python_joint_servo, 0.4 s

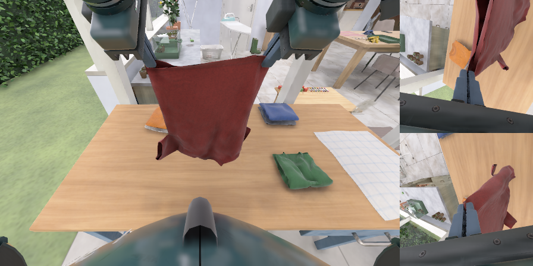R joints 120 44 -78 118 -90 97 -16, 431 -140 1273, 59 5 -81, -81 1 -59, 3. L joints 121 37 -79 116 90 -96 -12, 430 103 1273, 59 -5 -81, -81 1 -59, 2. Torso joints 445. Base. Head 0 45. Camera 111 0 1376, 71 0 -70, 0 -100 0
right.servo_j([2.093, 0.761, -1.356, 2.059, -1.563, 1.685, -0.273])
right.gripper.move(0.003)
left.servo_j([2.111, 0.644, -1.379, 2.022, 1.576, -1.677, -0.206])
left.gripper.move(0.002)
torso.move(0.445)
base.move(0.000, 0.000, 0.000)
head.move(0.001, 0.779)

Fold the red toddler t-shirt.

right.servo_j([2.096, 0.832, -1.279, 2.173, -1.428, 1.683, -0.206])
right.gripper.move(0.002)
left.servo_j([2.110, 0.705, -1.299, 2.135, 1.706, -1.681, -0.129])
left.gripper.move(0.001)
head.move(0.001, 0.781)
